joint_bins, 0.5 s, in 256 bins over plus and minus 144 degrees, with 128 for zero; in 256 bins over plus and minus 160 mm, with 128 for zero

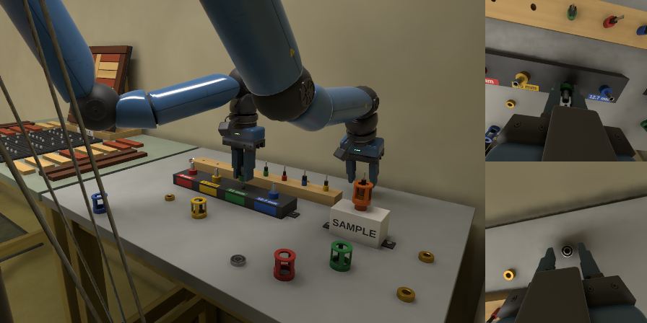R joints 3 31 57 1 -68 -3, 691 -246 891, 34 0 -94, 0 -100 0, 46. L joints -32 16 88 0 -104 32, 462 -25 920, 0 0 -100, 0 -100 0, 23. Torso joints 777. Base. Camera -171 -516 1203, 75 59 -30, 61 -79 0

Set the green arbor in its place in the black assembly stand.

128 128 128 128 128 128 126 128 128 127 128 129 128 0 128 128 128 128
